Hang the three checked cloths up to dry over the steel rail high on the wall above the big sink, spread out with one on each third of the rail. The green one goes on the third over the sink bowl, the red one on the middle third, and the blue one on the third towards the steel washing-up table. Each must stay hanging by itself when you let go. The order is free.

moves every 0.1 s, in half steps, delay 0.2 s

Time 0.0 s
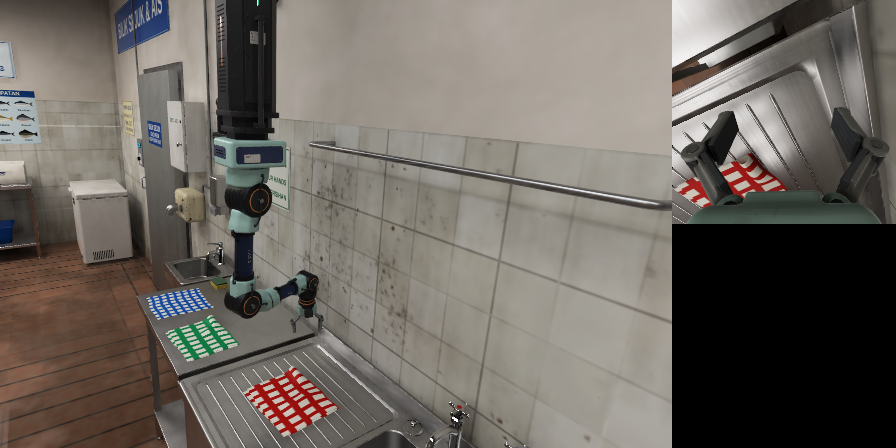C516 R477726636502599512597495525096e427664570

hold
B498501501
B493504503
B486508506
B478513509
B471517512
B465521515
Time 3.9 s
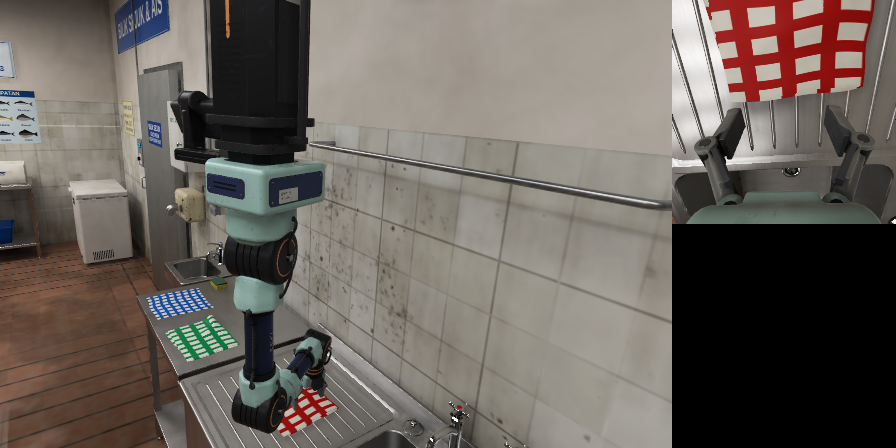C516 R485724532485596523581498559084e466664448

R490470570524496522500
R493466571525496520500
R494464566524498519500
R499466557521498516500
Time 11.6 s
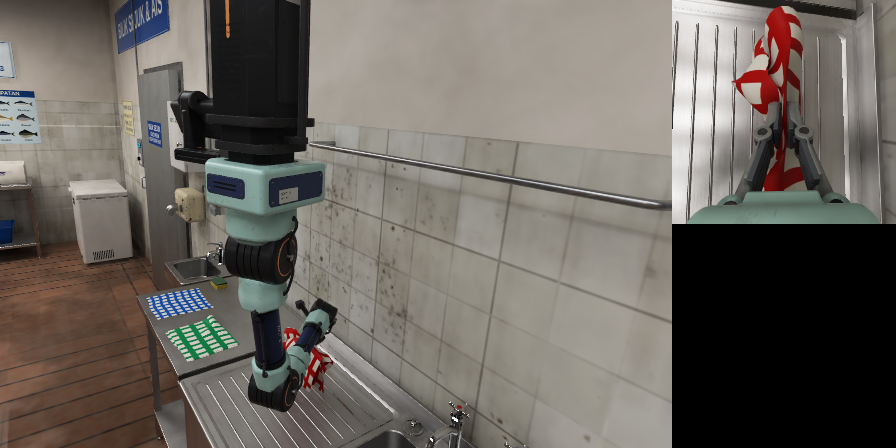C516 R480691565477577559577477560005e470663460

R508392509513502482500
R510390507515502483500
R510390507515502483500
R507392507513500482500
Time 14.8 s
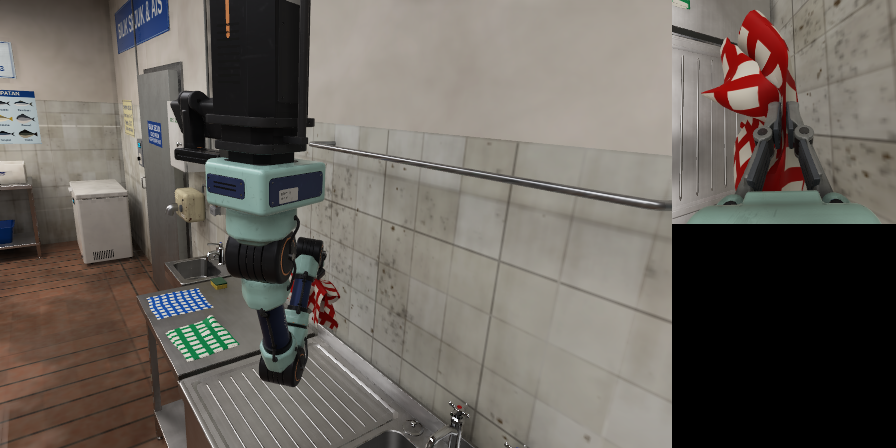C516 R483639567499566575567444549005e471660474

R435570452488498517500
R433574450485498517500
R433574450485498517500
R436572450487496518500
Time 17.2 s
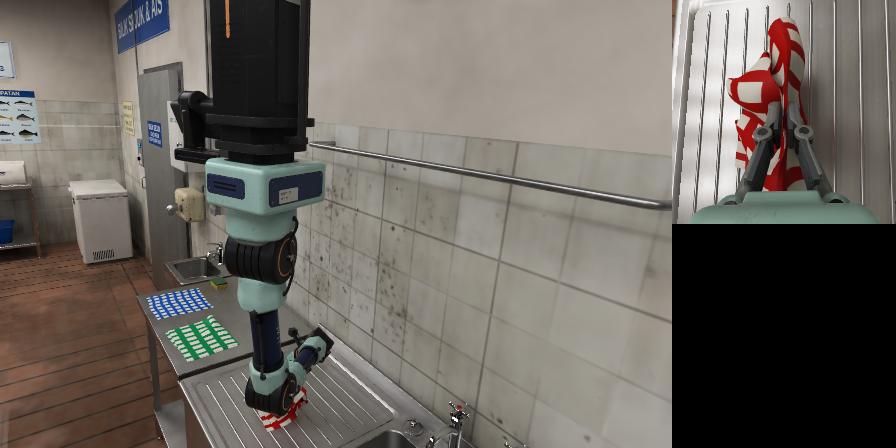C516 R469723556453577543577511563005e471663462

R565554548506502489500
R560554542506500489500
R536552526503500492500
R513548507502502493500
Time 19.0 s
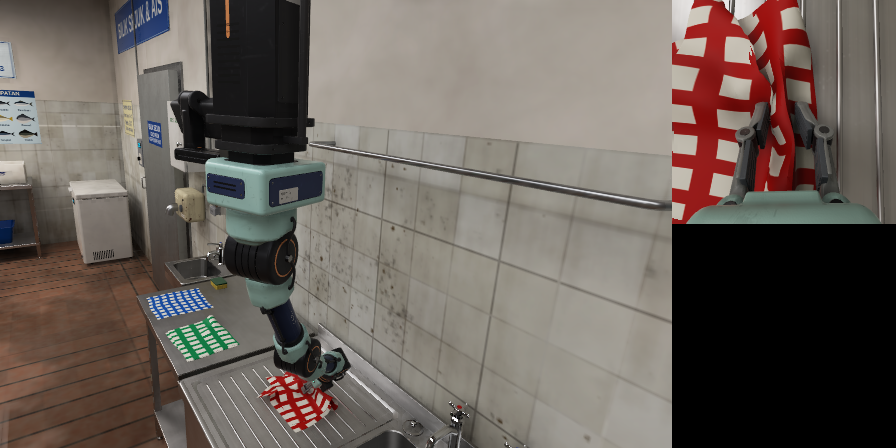C516 R485745568461578548577499563047e482655483

R496506496499500499497
hold
hold
hold
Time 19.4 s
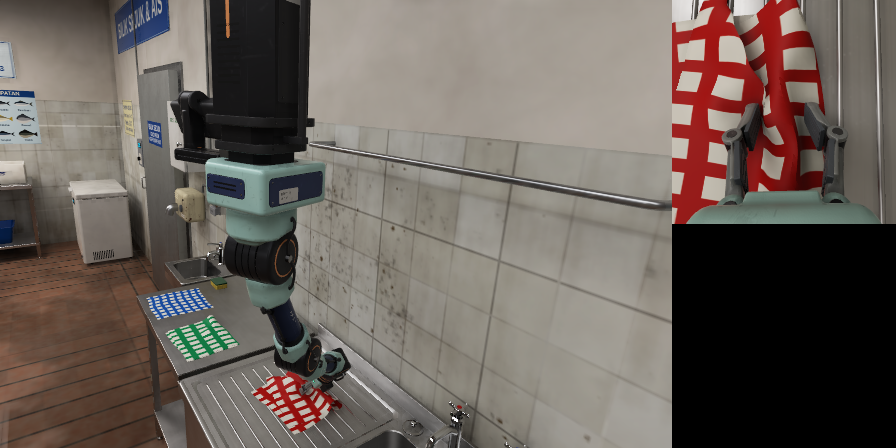C516 R485745568462579548578499563049e482655483

R497508497499500501522
R497510497
hold
R497508494
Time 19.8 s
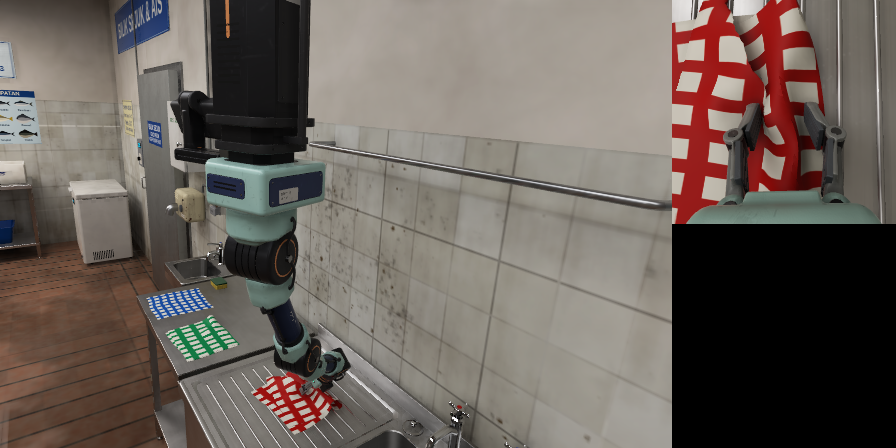C516 R485745568461579548578500563057e482655483

hold
hold
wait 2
R497486497500500500497
R493470498
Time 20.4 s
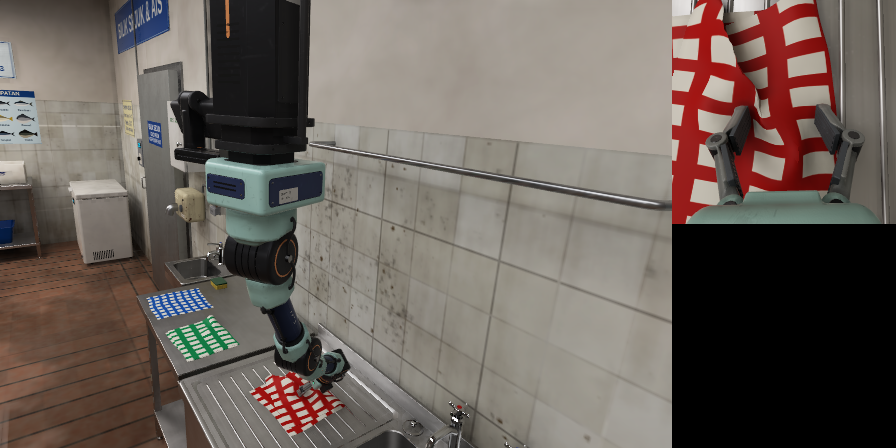C516 R485746568461579548578500563072e482655484

R480464500
R467472501
R459494498
R463514499
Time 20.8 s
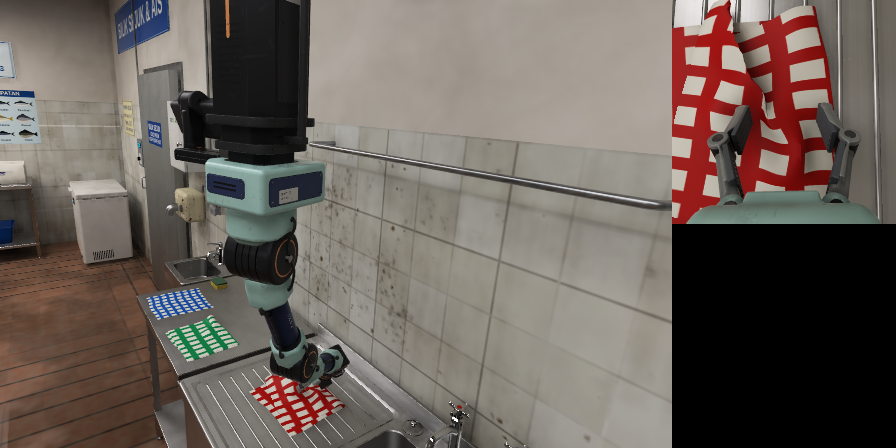C516 R483740568462579548578500563070e478658477

R475526499
R489530500
R497520500
hold
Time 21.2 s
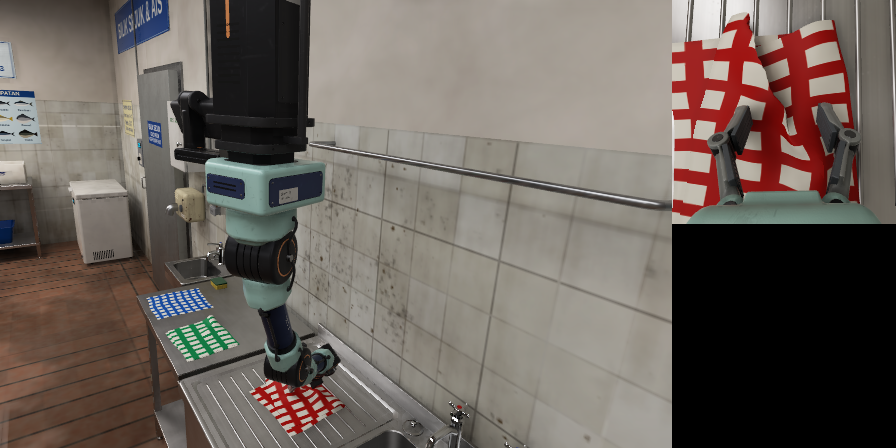C516 R476743568461579548578500563070e477658478

hold
R500498500500500500490
R500494500500500500490
R500496500500500500490
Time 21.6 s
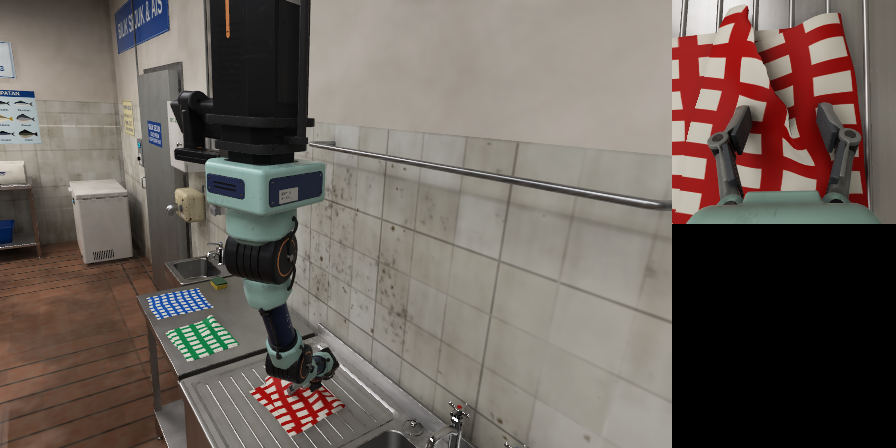C516 R476745568461579548578500563068e477658479

R500498500500500500490
R500500500500500500471
R500500500
hold
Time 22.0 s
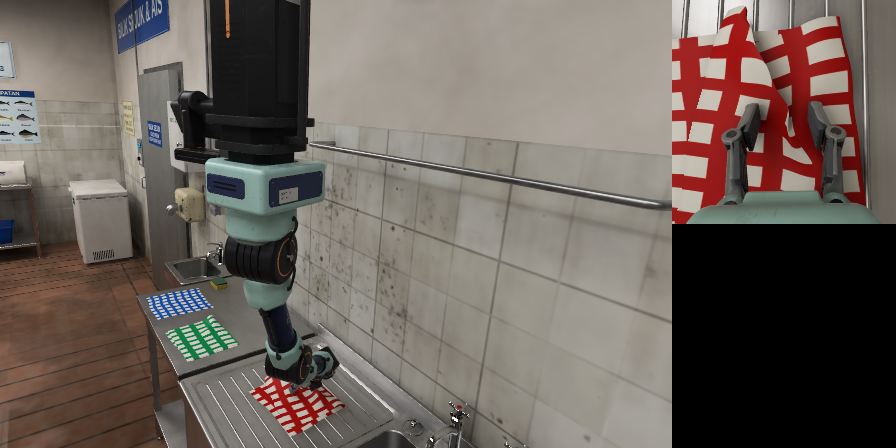C516 R476744568461579548578500563040e477658478

hold
hold
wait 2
R500500500500500500490
R500498500500500500490
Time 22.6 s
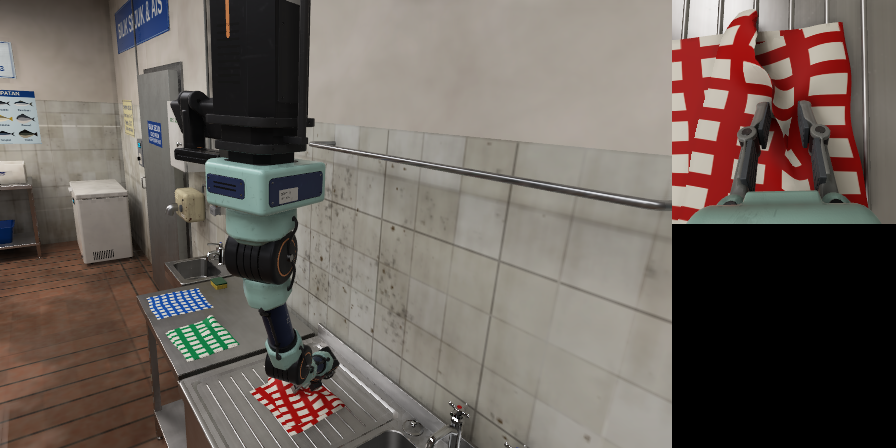C516 R476744568461579548578500563030e477658478

R500498500500500500490
R500500500500500500490
R500500500500500500490
R500500500500500500490
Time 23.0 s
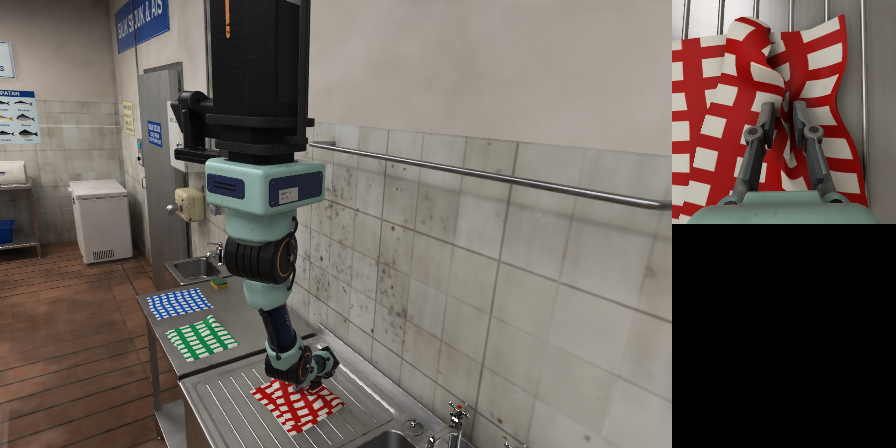C516 R476744568461579548578500563020e477658478

hold
R500500500500500500491
R500500500500500500495
R500502500500500500495
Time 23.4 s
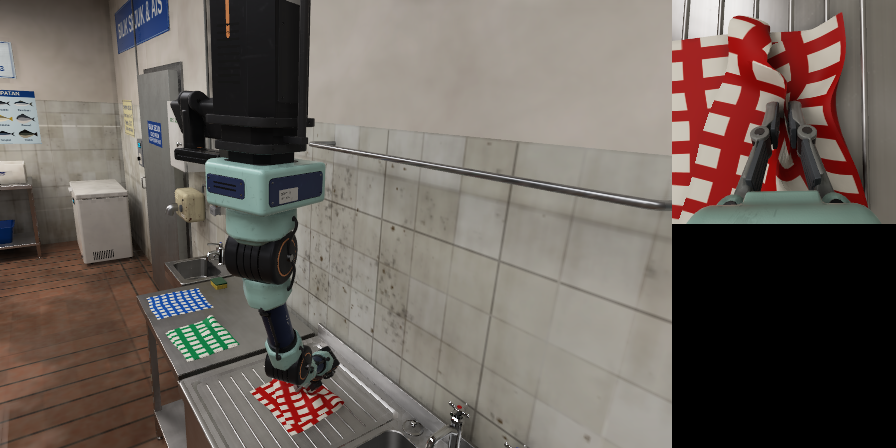C516 R476744568461579548578500563010e477658478

hold
R500500500
hold
hold
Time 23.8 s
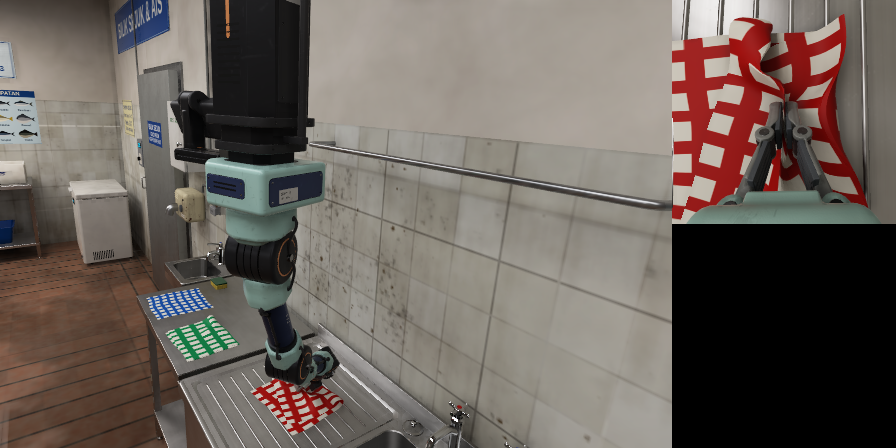C516 R476744568461579548578500563003e477658478

R500482500
R500462500
R500442500
R499426501
R501414501503500497500
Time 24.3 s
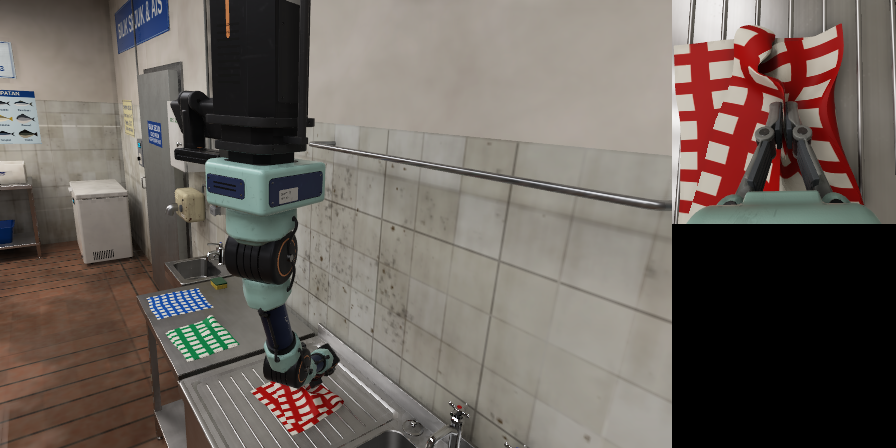C516 R476739568462579548578500563003e475660474

R503408503504500493500
R504406502506500492500
R507400502509500489500
R510398502512500486500
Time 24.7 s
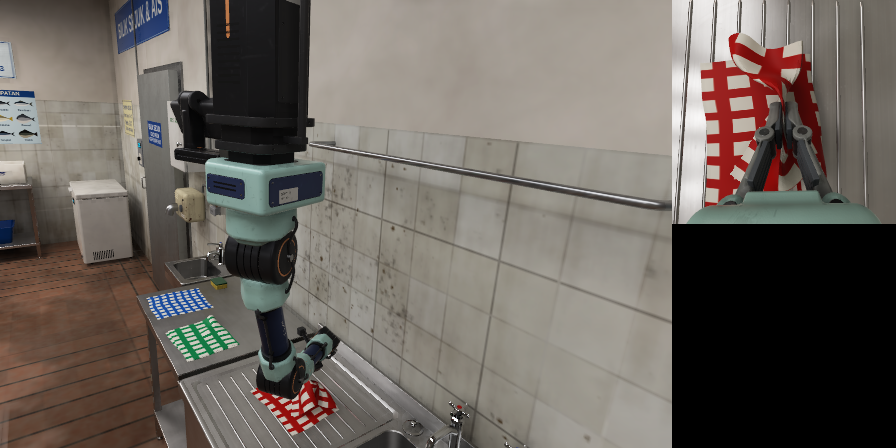C516 R477721568465579550578496562003e472662467

R510394502513502485500
R510392504515502483500
R508394503515502483500
R510394504513500485500
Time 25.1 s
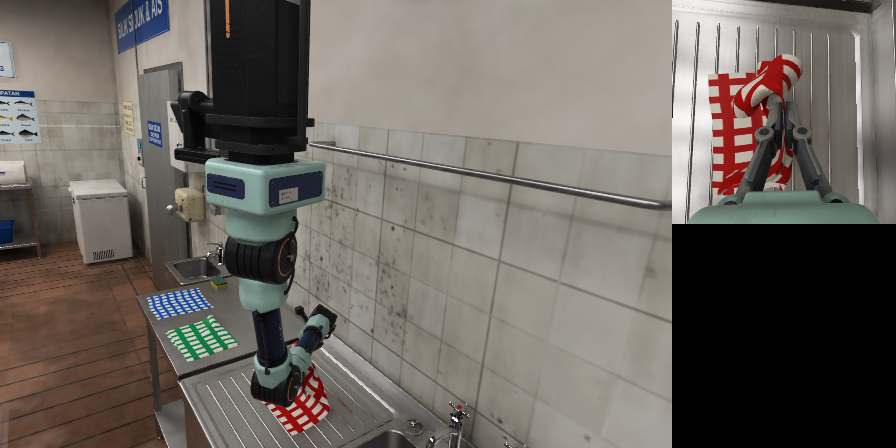C516 R479699568474578557578482561003e470663462

R510394502513500485500
R511392503515502483500
R510392502515502483500
R511392503513502482500
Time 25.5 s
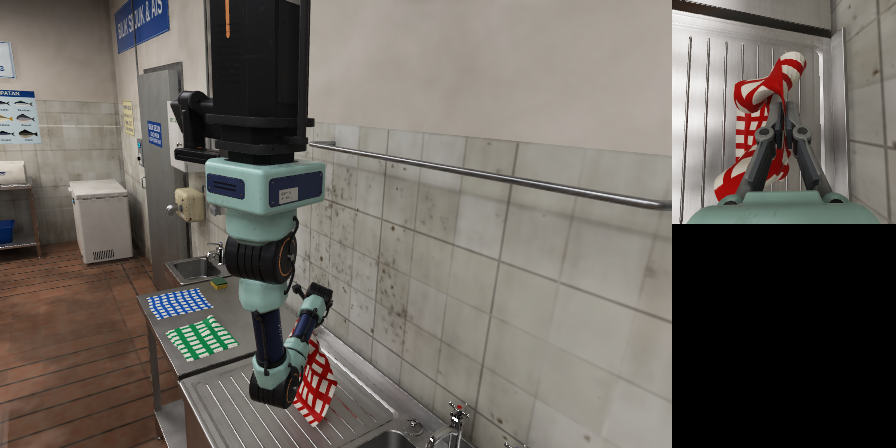C516 R481677568483575564575467558003e470663463

R511390503513502482500
R511392503513502482500
R511396503515502483500
R508410503512500486500
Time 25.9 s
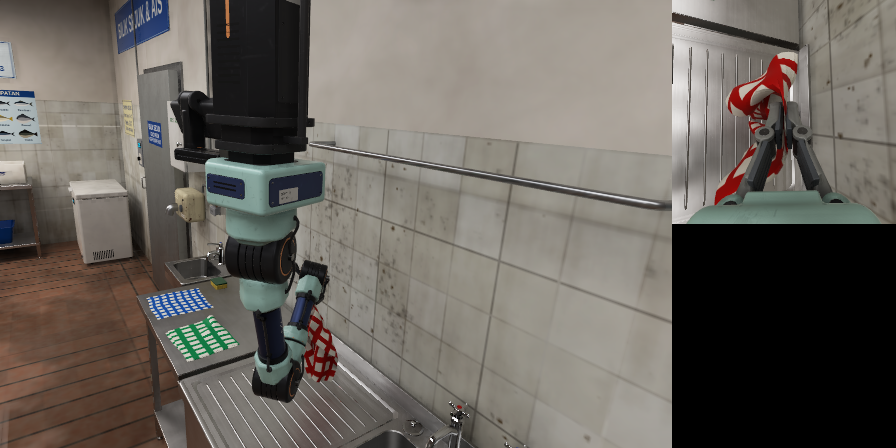C516 R483655568494570571571453552003e471661470

R506432503509500489500
R504460502
hold
hold
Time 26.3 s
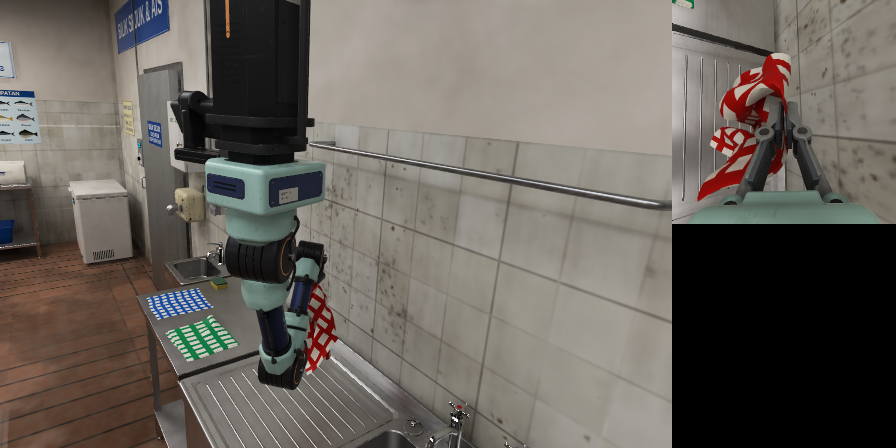C516 R484638568500565576566443548003e473659477

hold
hold
hold
hold
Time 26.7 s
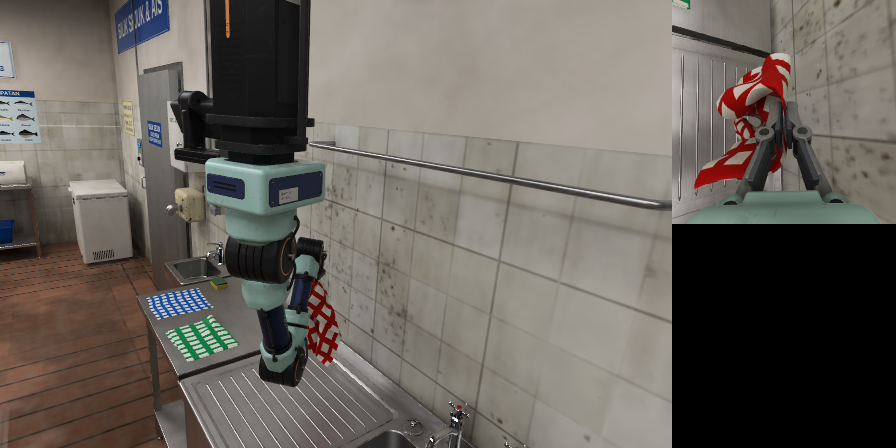C516 R485637568500565576566443548003e473659477

hold
hold
hold
hold
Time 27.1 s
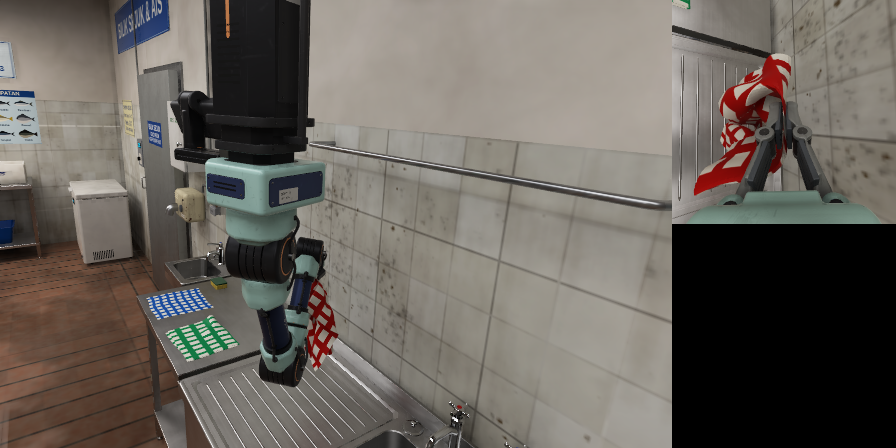C516 R485637568500565576566443548003e473659477

hold
hold
hold
hold
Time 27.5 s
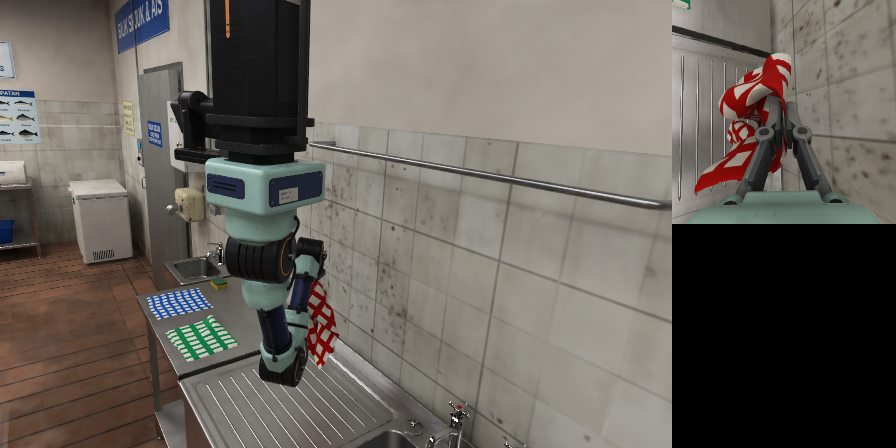C516 R485637568500565576566443548003e473659477

hold
hold
hold
hold
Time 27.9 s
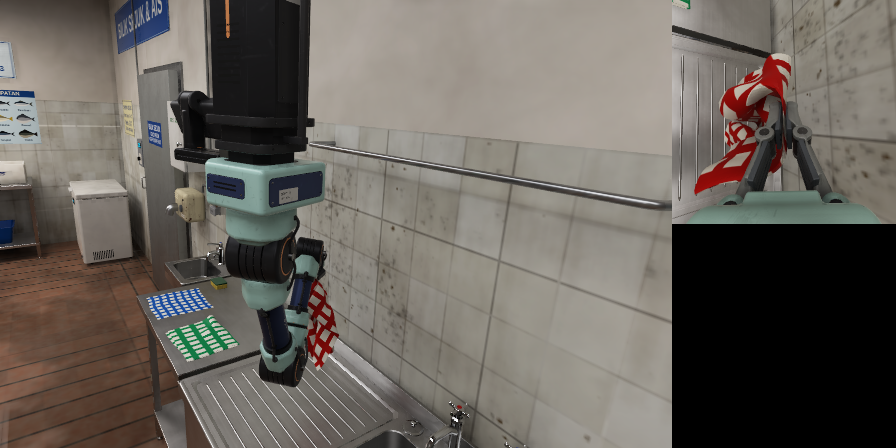C516 R485637568500565576566443548003e473659477

hold
hold
hold
hold
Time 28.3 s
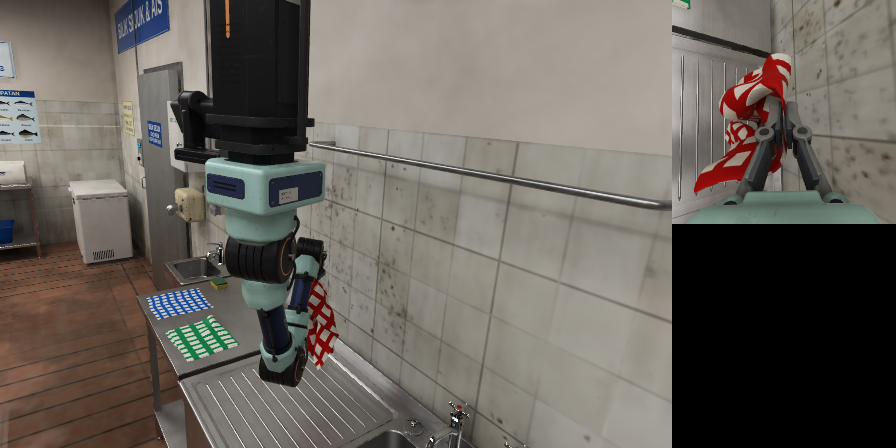C516 R485637568500565576566443548003e473659477

hold
B497507500
B491518500
B483532500
